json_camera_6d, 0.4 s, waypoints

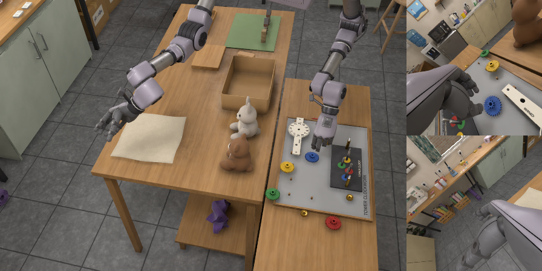R -335 -5 1317, -52 85 -6, -52 -25 82, 96, tips 15 -12 123, 26 105 124, 5 106 125, -16 106 122, -40 102 103. L 455 33 1555, 7 67 74, 40 -70 60, 25, tips 15 -27 124, 22 -67 126, 5 -66 125, -11 -40 66, -27 -38 60. Base. Camera 1305, -6 -67 -74
{"right": {"position": [-0.335, -0.005, 1.317], "rotation": [-0.682, -0.455, -0.572, -0.517, -0.253, 0.818], "gripper": 0.096, "thumb": [0.015, -0.012, 0.123], "index": [0.026, 0.105, 0.124], "middle": [0.005, 0.106, 0.125], "ring": [-0.016, 0.106, 0.122], "little": [-0.040, 0.102, 0.103]}, "left": {"position": [0.455, 0.033, 1.555], "rotation": [-0.913, -0.258, 0.317, 0.403, -0.695, 0.595], "gripper": 0.025, "thumb": [0.015, -0.027, 0.124], "index": [0.022, -0.067, 0.126], "middle": [0.005, -0.066, 0.125], "ring": [-0.011, -0.040, 0.066], "little": [-0.027, -0.038, 0.060]}, "base": [0.000, 0.000, 0.000]}

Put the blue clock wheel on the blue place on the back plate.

{"right": {"position": [-0.335, -0.005, 1.317], "rotation": [-0.682, -0.455, -0.573, -0.518, -0.253, 0.817], "gripper": 0.096, "thumb": [0.015, -0.012, 0.123], "index": [0.026, 0.105, 0.124], "middle": [0.005, 0.106, 0.125], "ring": [-0.016, 0.106, 0.122], "little": [-0.040, 0.102, 0.103]}, "left": {"position": [0.452, 0.078, 1.610], "rotation": [-0.914, -0.262, 0.309, 0.401, -0.699, 0.592], "gripper": 0.024, "thumb": [0.015, -0.027, 0.124], "index": [0.022, -0.066, 0.126], "middle": [0.005, -0.066, 0.125], "ring": [-0.011, -0.040, 0.066], "little": [-0.027, -0.037, 0.060]}, "base": [0.000, 0.000, 0.000]}
